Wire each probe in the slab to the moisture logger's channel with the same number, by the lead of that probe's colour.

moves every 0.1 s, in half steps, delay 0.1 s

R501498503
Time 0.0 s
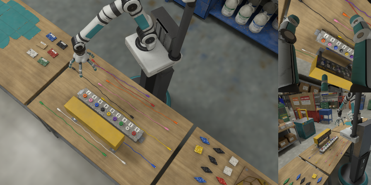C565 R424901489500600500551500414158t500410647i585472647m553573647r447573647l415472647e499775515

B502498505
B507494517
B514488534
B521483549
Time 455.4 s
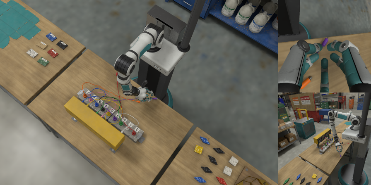C565 R544976466568572515498522402028t500478646i521493646m512518646r487518646l479493646e495830447

R501508503
hold
hold
R499498502
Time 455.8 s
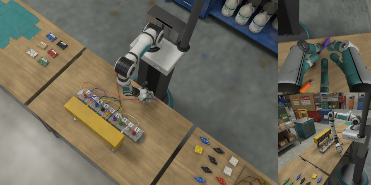C565 R544979466568572515498522402028t500478646i521493646m512518646r487518646l479493646e495833446

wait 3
R498500503
hold
hold
R499498502
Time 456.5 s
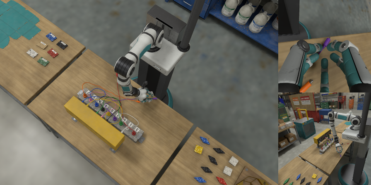C565 R544979466568572515498522402028t500478646i521493646m512518646r487518646l479493646e495833446

hold
R508502502498502499500
R522508506498508499500
R533512508500512500500
R533514508499514502500
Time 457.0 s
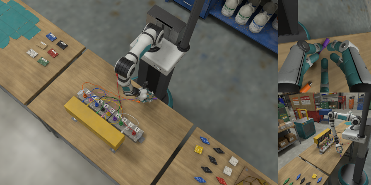C565 R546980466569572513496521402028t500478646i521493646m512518646r487518646l479493646e496834445

R528518507500510500500
R520520505498506499500
R511518504498502499500
R503514502
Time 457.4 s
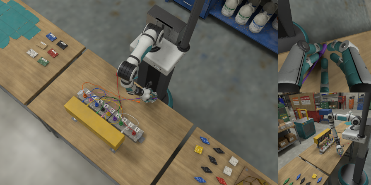C565 R552984467569572508489521403028t500478646i521493646m512518646r487518646l479493646e499840443

R501510503
R499506502
R499504502t500503500i497501500m499497500r501498500l502501500
R499504502t500505500i496501500m498496500r501497501l503502501
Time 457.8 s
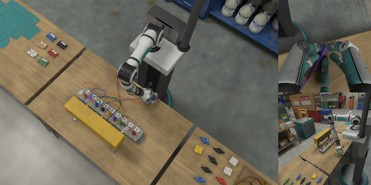C565 R553986467569572507489521403027t500478646i521493646m512518646r488518646l480493646e499842442

R496504502t500505500i496501500
R496504502t500505500i496501500m497496500r501497501l502502501
R496504502i496501500r501497501l502502501
Rt500501499i499501499m499499499r499499500l500501500
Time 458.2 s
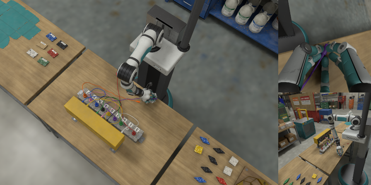C565 R552987467569572507488521403017t500484647i517494646m510514647r492514646l486494646e498843442

Rt500503498i495502497m497496497r501496498l503503498
R501502503t500506496i492503495m495493495r503493495l507504495
Rt500506497i491503496m494493496r503492496l508505496
Rt500505498i494502497l507504496
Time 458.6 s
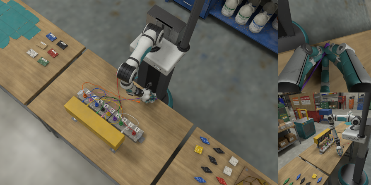C565 R552988467569572507488521403010t500487645i512496644m508510644r494512645l488494645e498843442

R499494502
R499486502
R501476503i497501498m497497497r502494497l505504497
R500472504t500504498i496502498m497496497r503493496l506504496
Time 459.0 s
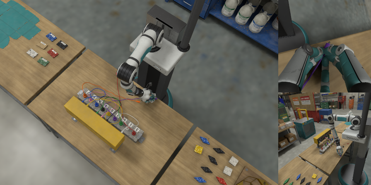C565 R552987466569572507488521403007t500489645i510497644m506509644r494511645l489495645e498842442

R500470504i495502498m497495497l507504496
R499468502
R499468502i495502497m496495497
R501474503
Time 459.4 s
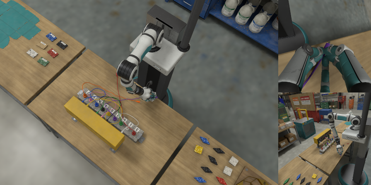C565 R552981467569572507488521403007t500489645i510497644m506509644r494512645l489495645e499836443

R501484503r503492496
hold
hold
R501498503
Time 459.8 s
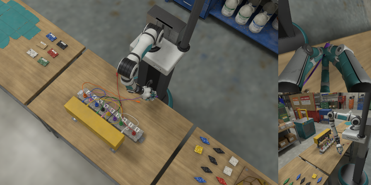C565 R552977467569572507488521403007t500489645i510497644m506508644r494511645l489495645e499832444

hold
Rt500505498
hold
hold
Ri495502497l508504496
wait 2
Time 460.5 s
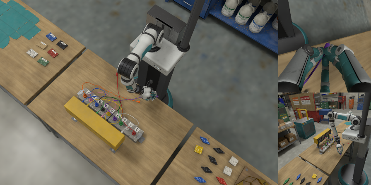C565 R552977467569572507489521403007t500489645i510497644m506508644r494511645l489495645e499832444

hold
Rl508504495
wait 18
R497462501497500501500
R491424495494502503500
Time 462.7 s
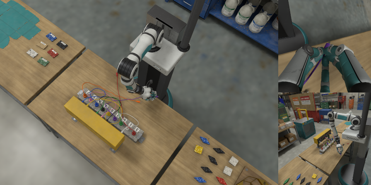C565 R552977467569572507488521403007t500489645i510497644m506508644r494512645l489495645e499832444

R468406472486508508500
R444410446481512512500
R425422426479512513500
R420438418477516512500
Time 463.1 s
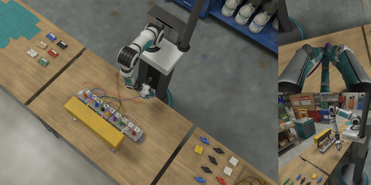C565 R546960460565576497483511402007t500489645i510497644m506508644r494512645l489495645e499811453

R429454428484530511500
R441466442493546508500
R455474455502556501500
R459478462504562498500
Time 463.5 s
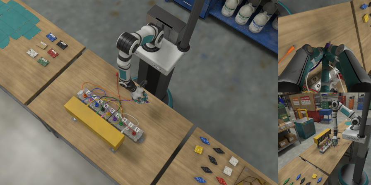C565 R530949444556580476462499408007t500489645i510497644m506508644r494512645l489495645e498798463

R466480466505564496500
R466480466505566496500
R468482467505566496500
R466482466504564498500
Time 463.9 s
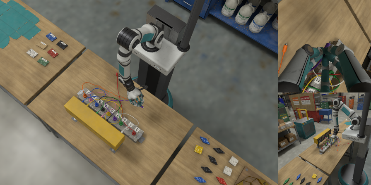C565 R522945435542580456424504435007t500489645i510497644m506508644r494511645l489495645e499794467

R466484466504564498500
R465482465502564497500
R466484466500564496500
R466484464498566496500
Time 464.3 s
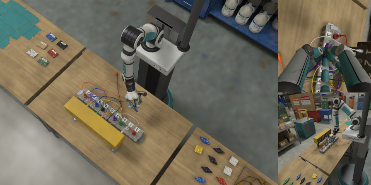C565 R514942427520581444403508477007t500489645i510497644m506508644r494511645l489495645e505790467

R462484462495566497500
R462486459493566496500
R460486458490564497500
R459490455489564496500
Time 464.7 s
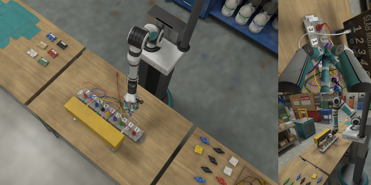C565 R506939418494579439404511524007t500489645i510497644m506508644r494511645l489495645e513788464

R456496453486564496500
R455506450486562496500
R459528455489554496500
R467548462493540496500
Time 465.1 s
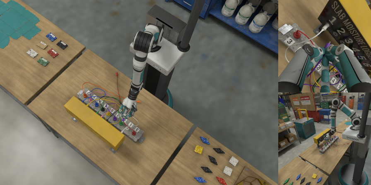C565 R496939408468574441424518563007t500489645i510497644m506508644r494511645l489495645e520791459

R477554475498524496500
R486546487
R493532496502502501500
R496518500502500501500
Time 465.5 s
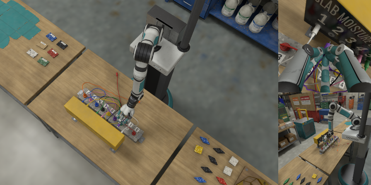C565 R491949401459574446439522576007t500489645i510497644m506508644r494511645l489495645e520802450

R498506499
hold
hold
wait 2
R495500497
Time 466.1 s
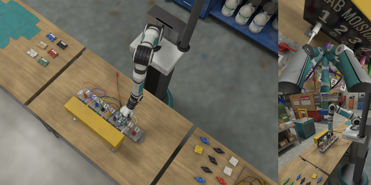C565 R490952401459574447439521576007t500489645i510497644m506508644r494511645l489495645e519805448

R490500489
R488500486
R489498487
R492496490
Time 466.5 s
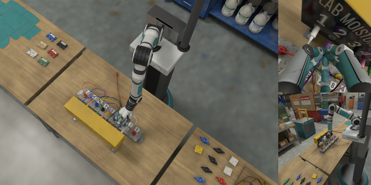C565 R488952398459574447439521576007t500489645i510497644m506508644r494511645l489495645e518805448

R491496492
R492498493
R494498494
R495496497
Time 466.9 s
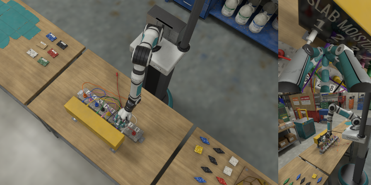C565 R487952396459574447439521576007t500489645i510497644m506508644r494512645l489495645e518806448

R493494496
hold
hold
hold
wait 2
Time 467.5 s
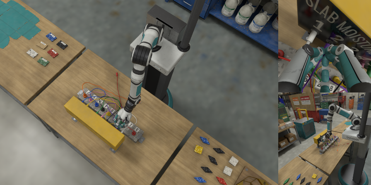C565 R486952396459574447439521576007t500489645i510497644m506508644r494511645l489495645e517805448

R494498494
R490498489
R488496488
R486494487
R486494487t500502498i497501499m498497498r502494497l505503497
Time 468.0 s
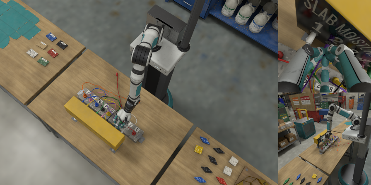C565 R485952395459574447439521576007t500489645i510497644m506508644r493511645l488495645e517806448

R488494486t500502499l506503497
R487494483r503494497
R485494482
R486492485
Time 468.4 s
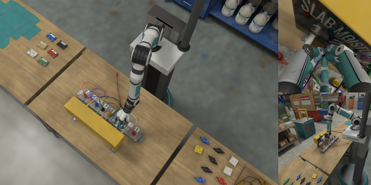C565 R485952394460575448439520577008t500489645i510497644m505509644r490513646l485496647e516806448

R486490485r506493496
R488490486t500501500i500499500m501499501r505495498l507501497
R489488484t500501500r505495497
R490488485t500500499r505495497
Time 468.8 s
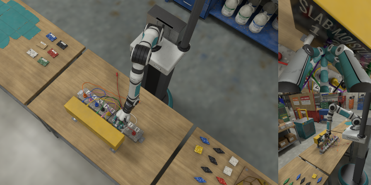C565 R484951394460575448439520577010t500489646i511497645m505509644r488513648l482497648e516805449

R489488487t500501499
Ri499500499m501499499
hold
hold
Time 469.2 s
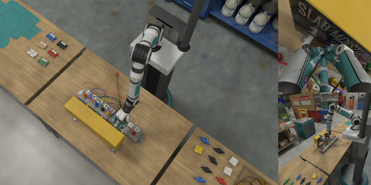C565 R484950393460575448439520577011t500489645i511496645m505509644r487514648l481497648e516804449

R492498486i499500500
Rt500502499i497501499m499498499r508493495l512500495
R492500486t500503498i496501498m499496498r509491494l513501494
R490502485i496501498
R489500484t500501500i499500500m501499500r506494497l509500497
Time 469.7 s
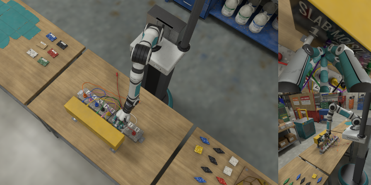C565 R484951393460575448439520577010t500489645i511497644m505509644r488514648l482497648e516805449

R488498486
hold
R489494484r504495497
R489492484t500501499i499500499
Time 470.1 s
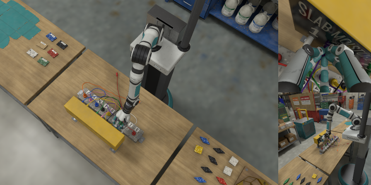C565 R484951393460575448439520577009t500489646i511497645m505509644r490513647l484496647e516805449

hold
R489492487
R489492487
Rt500502499i497501499m500498499r507493496l510501495
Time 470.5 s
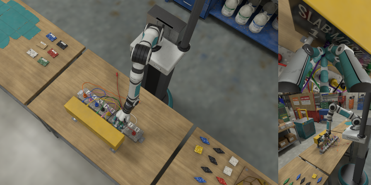C565 R484950393460575448439520577010t500489645i512497645m505509644r489514648l483497648e516804449

R489494487t500503499i496501498m499497498r508491495l512501494
Rt500501500i499500500m501499500r506494497l509500496
hold
R491494488
R493496491t500498500i501499500m502501501r505497497l506500497
R496496495t500493501i506498501m505506502r502501498l501498498
R500494500t500490501i509497502m507508502r500503499l498497499
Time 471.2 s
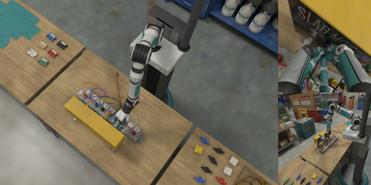C565 R484950393460575448439521577011t500489646i512496645m506509645r488514648l482496648e516804449

R503490506i509497502m506507501r499504499l497497499
R512482519i511496503
R521470531t500498500i510496503
R530458541i505498501
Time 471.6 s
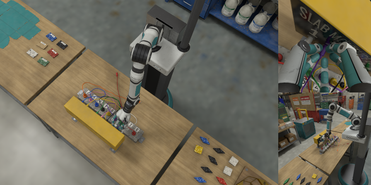C565 R485948394459574447439521576026t500479647i519494646m512517646r487517646l480494646e517802450

R532454544i500500499
R521468531i498501499
hold
R498500503
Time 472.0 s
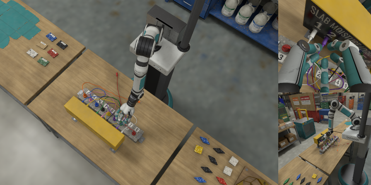C565 R491940401459574446439521576028t500478647i522493646m513518646r487518646l479493647e522794455

hold
R501492505
R505466519500502500500
R507444539500510500500
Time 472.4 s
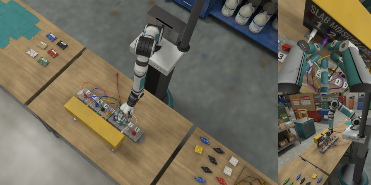C565 R491940401459574447439521576028t500478647i521493646m513518646r487518647l479493647e522794456

R502462575500530500500
R496496606500550500500
R490522612502562501500
R489530605501564503500
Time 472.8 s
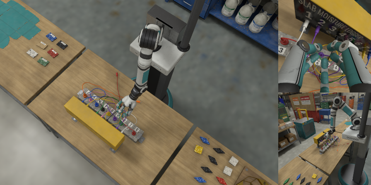C565 R491933416449574456455521587028t500478647i521493646m513518646r487518647l479493647e526787462

R489532598501564503500r500499500
R488532592501566503500
R489532586502566501500
R488534583502566501500
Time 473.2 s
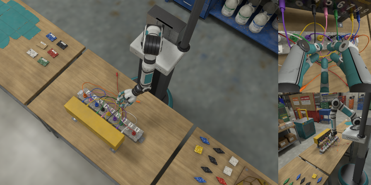C565 R488940437434573484499521598028t500478647i521493646m513518646r487518647l479493647e530792456

R489534582502566501500
R487532581500564500500
R487532581500564500500
R486532580502564501500
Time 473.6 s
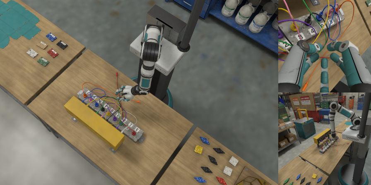C565 R486947455434573516544521587028t500478647i521493646m513518646r487517646l479493647e528799450

R486532580502564501500
R486534582502564501500
R487536585500564500500
R486538587500564500500
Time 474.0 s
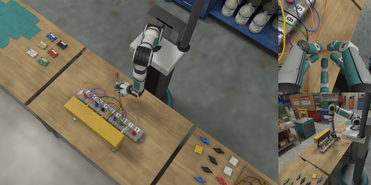C565 R483954472448573545579520558028t500478647i521493646m513518646r487517646l479493647e517807448

R484540590500564500500
R482546594502562501500
R482558601502562501500
R483568599499556502500
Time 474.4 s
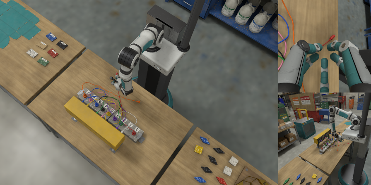C565 R481963492474572564597521516028t500478647i521493646m513518646r487517646l479493647e497816451

R488562572499536502500
R496548539500514500500
R501532514
R501520505
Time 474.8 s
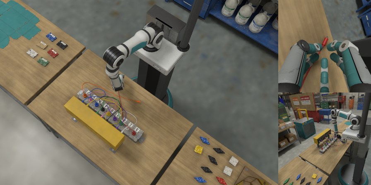C565 R479976507493572569597521488028t500478647i521493646m513518646r487517646l479493647e479829459

hold
hold
hold
R500506516499498502500
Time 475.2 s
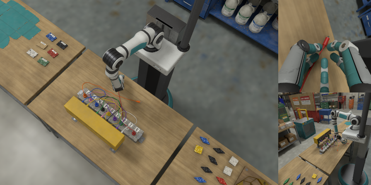C565 R479979507493572569597521489028t500478647i521493646m513518646r487517646l479493647e478832459

R500514532
R502516540500496500500
R499516537
R500518528
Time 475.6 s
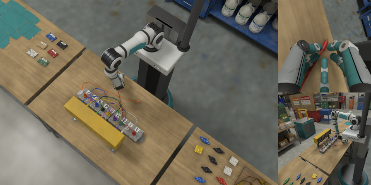C565 R479981512491572569597521490028t500478647i521493646m513518646r487517646l479493647e475835461

R499520518
R499518509
R500514504
R499508502
